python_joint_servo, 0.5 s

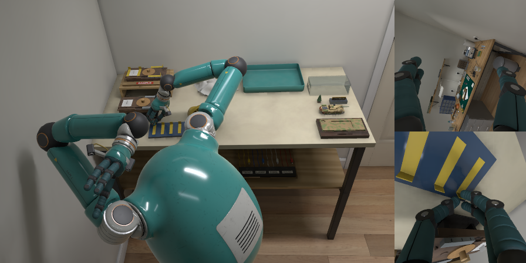R joints 119 117 -100 128 -83 53 146, 442 -367 32, 34 20 -92, 33 89 32, 0, tips 0 -9 146, 12 8 147, -12 9 147. L joints 145 22 -21 133 -129 -93 -60, 27 301 473, -24 96 -13, 32 -5 -95, 126, tips 0 75 145, 12 -74 147, -12 -74 147. Torso joints 375. Camera -477 577 1131, 43 -60 -68, -85 -53 -7
right.servo_j([2.071, 2.051, -1.741, 2.226, -1.448, 0.919, 2.555])
right.gripper.move(0.000)
right.move_thumb(0.000, -0.009, 0.146)
right.move_index(0.012, 0.008, 0.147)
right.move_middle(-0.012, 0.009, 0.147)
left.servo_j([2.534, 0.386, -0.359, 2.325, -2.247, -1.615, -1.048])
left.gripper.move(0.126)
left.move_thumb(0.000, 0.075, 0.145)
left.move_index(0.012, -0.074, 0.147)
left.move_middle(-0.012, -0.074, 0.147)
torso.move(0.375)

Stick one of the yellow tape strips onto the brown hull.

right.servo_j([2.066, 2.049, -1.744, 2.226, -1.452, 0.912, 2.556])
right.move_thumb(0.000, 0.004, 0.140)
right.move_index(0.012, -0.003, 0.142)
right.move_middle(-0.012, -0.001, 0.142)
